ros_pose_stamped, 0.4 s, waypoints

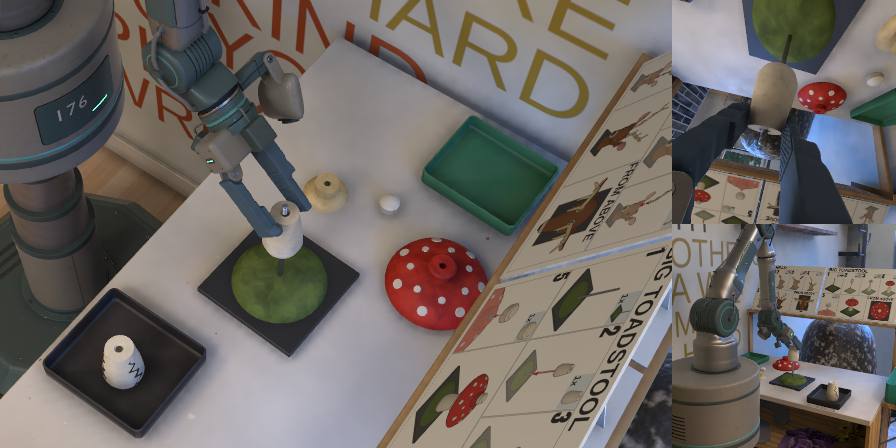R 557 32 188, 75 5 -66, -4 100 3, 43. Camera 997 -574 1317, -29 46 -84, 77 63 8
pose: {position: {x: 0.5565, y: 0.0321, z: 0.1882}, orientation: {x: -0.012, y: 0.910, z: 0.020, w: 0.413}}
gripper: {position: 0.0427}

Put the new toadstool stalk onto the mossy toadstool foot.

pose: {position: {x: 0.5576, y: 0.0317, z: 0.1190}, orientation: {x: -0.012, y: 0.911, z: 0.019, w: 0.412}}
gripper: {position: 0.0373}
